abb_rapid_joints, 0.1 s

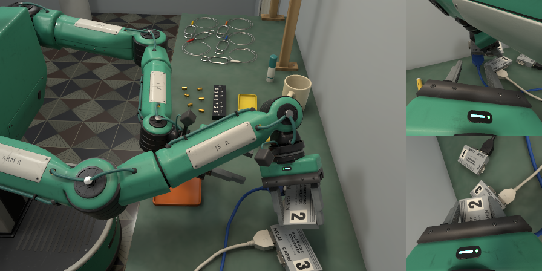R joints 86 17 -64 46 26 -103 127, 847 -347 105, 24 -62 -74, -86 21 -46, 65. L joints 86 -6 -90 76 6 -69 71, 738 -227 120, 96 -23 -18, -27 -92 -27, 57. Torso joints 380. Camera 669 -753 696, -3 73 -68, 100 5 1
T_ROB_R: MoveAbsJ [85.8,17.3,-64.4,45.9,26.2,-102.9,126.8], vmax, fine, tool0;
T_ROB_R: g_MoveTo 64.6;
T_ROB_L: MoveAbsJ [85.6,-6.4,-90.3,75.8,6.4,-68.8,71.0], vmax, fine, tool0;
T_ROB_L: g_MoveTo 57.5;
Set_torso [379.6];

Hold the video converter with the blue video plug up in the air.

T_ROB_R: MoveAbsJ [85.6,18.3,-62.8,46.3,26.1,-104.4,131.3], vmax, fine, tool0;
T_ROB_R: g_MoveTo 54.6;
T_ROB_L: MoveAbsJ [85.5,-9.7,-90.9,71.0,6.3,-67.1,71.4], vmax, fine, tool0;
Set_torso [381.6];
